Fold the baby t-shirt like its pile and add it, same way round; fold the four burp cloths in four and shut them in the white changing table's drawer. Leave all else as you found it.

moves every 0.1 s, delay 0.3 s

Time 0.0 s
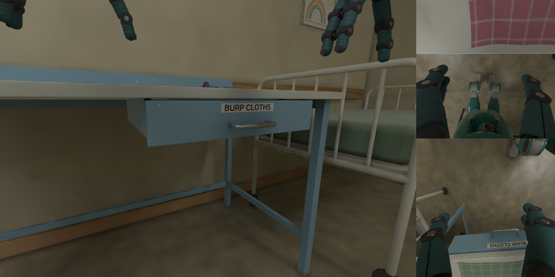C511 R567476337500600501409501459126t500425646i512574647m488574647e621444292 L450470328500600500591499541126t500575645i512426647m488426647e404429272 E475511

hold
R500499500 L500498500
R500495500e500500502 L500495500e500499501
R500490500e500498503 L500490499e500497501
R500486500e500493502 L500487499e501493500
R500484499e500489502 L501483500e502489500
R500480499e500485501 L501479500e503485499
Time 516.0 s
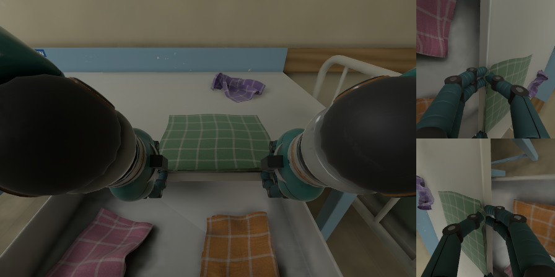C534 R528560313500576564500564424000t500492647i512506647m488504648e598488275 L476560313500577564500436577000t500508647i512495647m488496648e417472285 E500534

Lt500486493i500511495m500513494
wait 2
R501495499497500500500 L500495499497500500500m500511495
R501490497494500500500 L500490497495500500500
R500488496494500500500 L499487496494500500500e497482500
R500488496493500500500 L499487495493500500500
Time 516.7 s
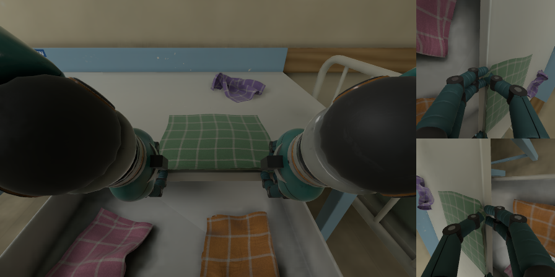C534 R528560313500577564500564423000t500492646i512505647m488504648e598488276 L476560313500577564500436577000t500506646i512497647m488497648e417472285 E500534

R501487495493500500500 L500486495493500500500
R501486495493500500500 L500486495493500500500
R501486493493501500500 L500485494492500500500
R500484492492501500500 L500484492492500500500
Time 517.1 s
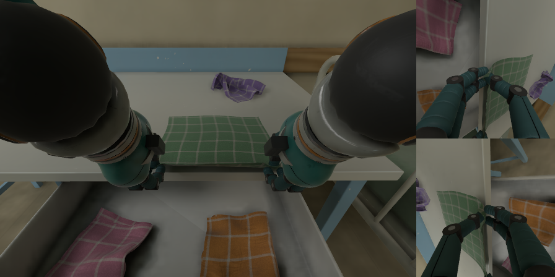C534 R528554311500583556500556417000t500492646i512505647m488504648e599483276 L476554311500583556500444583000t500506646i512497647m488498648e415465285 E500534

R500483490491500500500e502481502 L500483490491500500500e497479497
R501483490491500500500 L500483490491500500500
R501484491491500500500 L500483491491500500500
R500485492491500500500 L500485492491500500500
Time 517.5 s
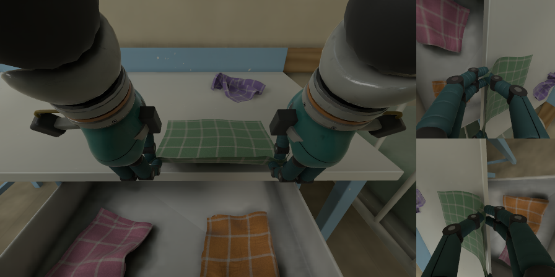C534 R528548308500589546500546411000t500492646i512505647m488504648e600477277 L476548307500589546500454589000t500506646i512497647m488498647e413458284 E500534

R501487495492500500500 L500487495492500501500
R501489497493500500500 L499489497493500501500
R501490498493501500500 L500491498493500500500
R500490500493501499500 L500491499494500500500
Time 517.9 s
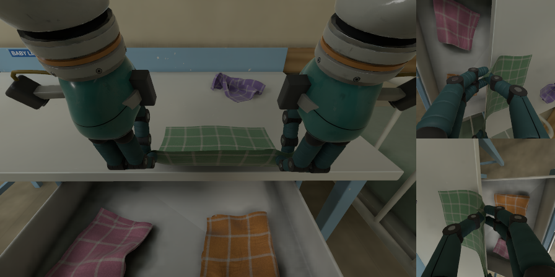C534 R528541303500594534500534406000t500492646i512505647m488504648e601470277 L476541303500594534500466594000t500506646i512497647m488498647e412450282 E500534

R500491503493500499500 L499491503494499500500
R500492507493500500500 L499491508493499500500
R500491513494500501500 L500492513493500500500e502494499
R500491517494500500500 L500492517493501500500
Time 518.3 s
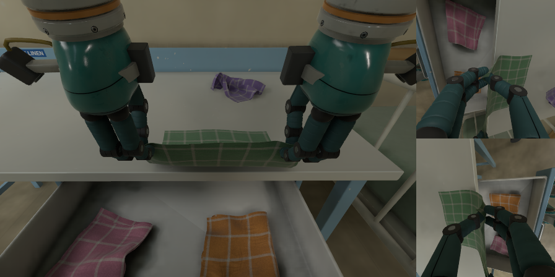C534 R528536303500597524500524403000t500492646i512505647m488504648e601467277 L477536302500597525500475597000t500506646i512497647m488498647e411446281 E500534

R501492520493500500500 L500492520494500500500
R500493521493500500500 L500493521494500500500
R500493520494500500500 L500493520493500500500
R500494516494500500500 L500494516494500500500
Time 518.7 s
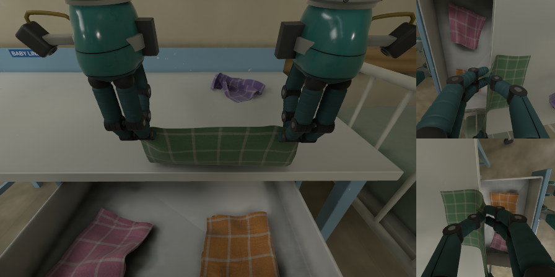C534 R528533308500599514500514401000t500492646i512505647m488504648e600464278 L477533308500599514500486599000t500506646i512497647m488498647e411444281 E500534

R501496509m500489495 L500497509497500500500
R500499503
hold
hold
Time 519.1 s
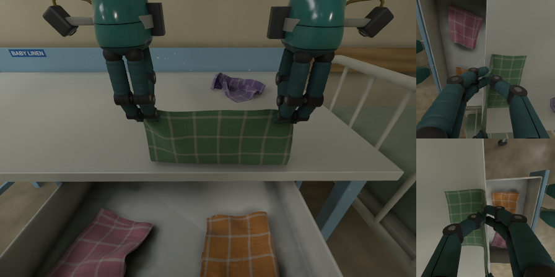C534 R528530316500600505500505400000t500493646i512505647m488504648e596464280 L477530316500600505500495600000t500506646i512497647m488498647e413446282 E500534

hold
hold
R501500500 L499500501
hold
R501501500
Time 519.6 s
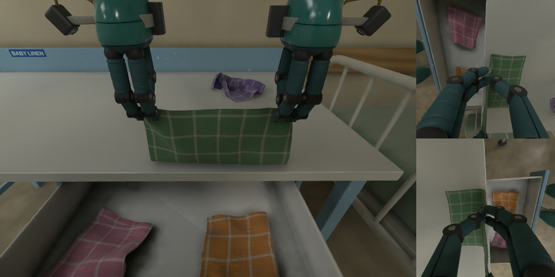C534 R528530316500600505500505400000t500493646i512505647m488504648e595464280 L476530316500600505500495600000t500506646i512497647m488498647e414446282 E500534

hold
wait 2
R501501506499500500500 L500502506499500501500
R501503511498500500500 L500504512498500501500
R502505514498500500500 L501505515497500500500
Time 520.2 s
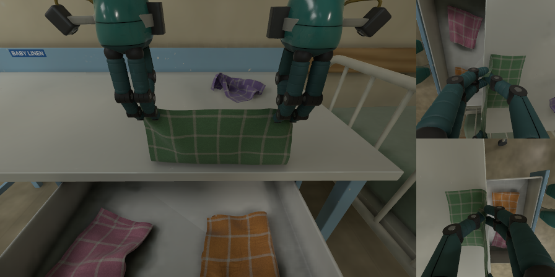C534 R528530316500600505500505400000t500493646i512505647m488504648e596464280 L476530316500600505500495600000t500506646i512497647m488498647e414446282 E500534

R502505515498500500500 L501505516497500500500
R501506516497500500500 L501505517498500500500
R501507516 L501507517498500500500
R501509517 L501510518
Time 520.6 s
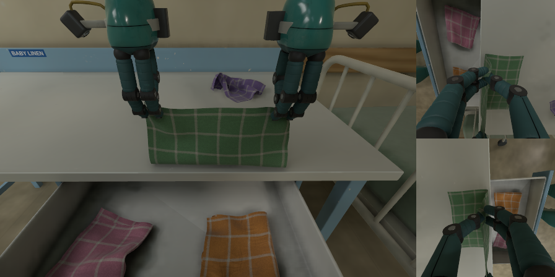C534 R529532321500600503500503400000t500493646i512505647m488504648e594465281 L477532321500600502500498600000t500506646i512497647m488498647e416448283 E500534

R502511518 L502512518
R502515519 L502514518
R501517520 L501516519
R501518519 L501518519
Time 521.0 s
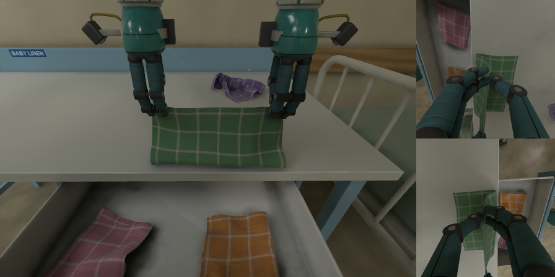C534 R529535328500600500500500400000t500493646i512505646m488504648e590467283 L477535329500600500500500600000t500506646i512497647m488498647e421453286 E500534

R501518518 L501519518
R501520518 L501520518
R500520517 L501521517
R500520515 L500520515
